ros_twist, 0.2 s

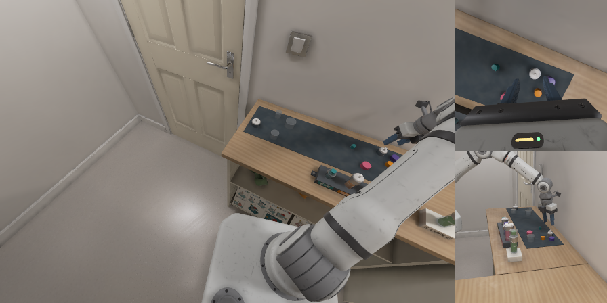R 601 -414 957, 20 5 -98, 19 -98 -1, 48. Base. Camera -6 166 1569, 55 12 -83, 22 -98 0

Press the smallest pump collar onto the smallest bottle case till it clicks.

twist: {linear: {x: 0.031, y: -0.029, z: -0.069}, angular: {x: 0.00, y: -0.05, z: 0.12}}
gripper: {position: 0.048}
cmd_vel: {linear: {x: 0.000, y: 0.000}, angular: {z: 0.00}}
